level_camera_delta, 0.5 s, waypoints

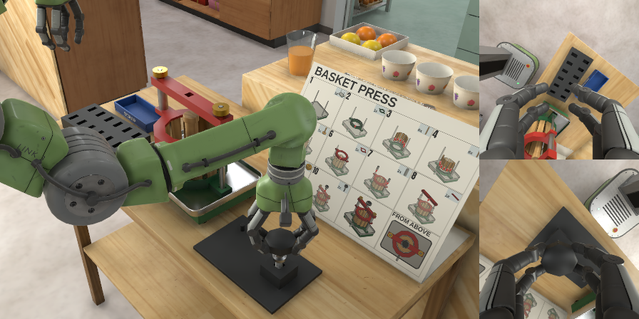R 76 630 633, 0 100 0, -100 0 3, 36, tips 19 -26 146, 18 26 146, -18 26 146, -18 -27 146. L -404 443 1093, 0 100 -1, 26 1 97, 32, tips 18 24 147, 18 -24 146, -18 -24 147, -18 24 147. Base. Camera 728, 0 58 81, 100 -1 0

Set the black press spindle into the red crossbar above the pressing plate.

R501478501500500500485t499523491i500467486m500467486r500533486 L500500500500500500499t500500500i500500500m500500500r500500500 B500500500
